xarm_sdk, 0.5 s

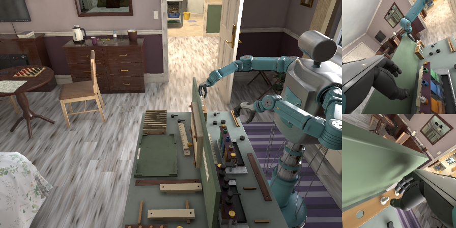R 590 -368 205, 0 0 -100, 50 -87 0, 26, tips 15 26 124, 21 67 125, 4 67 125. L 440 152 339, 13 -16 -98, -63 75 -21, 49, tips 15 -15 124, 21 -79 125, 4 -79 125. Base. Camera 819 1215 1050, 1 -84 -54, -100 0 -2
right.set_servo_cartesian([590.3, -368.2, 204.5, 180.0, 0.0, 30.1])
right.set_gripper_position(228)
right.move_thumb(15.2, 26.2, 124.2)
right.move_index(21.4, 67.1, 125.1)
right.move_middle(4.1, 66.9, 125.0)
left.set_servo_cartesian([440.4, 152.0, 339.2, -167.8, -0.1, -139.9])
left.set_gripper_position(438)
left.move_thumb(14.9, -14.7, 124.2)
left.move_index(20.9, -79.2, 125.2)
left.move_middle(3.9, -79.0, 125.5)
base.move(0.0, 0.0, 0.0)

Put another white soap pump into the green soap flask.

right.set_servo_cartesian([593.1, -370.1, 179.0, 180.0, 0.0, 30.0])
right.set_gripper_position(230)
right.move_thumb(15.3, 25.8, 124.2)
right.move_index(21.4, 66.8, 125.1)
right.move_middle(4.1, 66.9, 124.9)
left.set_servo_cartesian([440.7, 152.0, 339.1, -167.8, -0.1, -139.9])
left.set_gripper_position(434)
left.move_thumb(15.0, -14.6, 124.2)
left.move_index(20.9, -79.0, 125.2)
left.move_middle(3.9, -78.9, 125.5)
